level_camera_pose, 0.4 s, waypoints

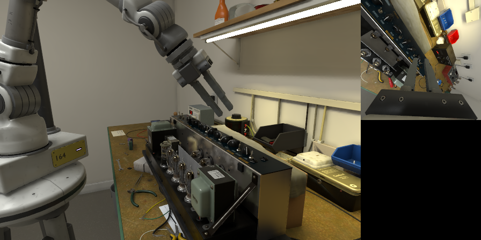R 98 94 507, 61 79 5, 75 -55 -36, 18. Camera 404, -1 23 97, 100 3 0
R525523377561579505575445464018

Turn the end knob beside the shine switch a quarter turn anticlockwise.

R535537371534594493592466480018
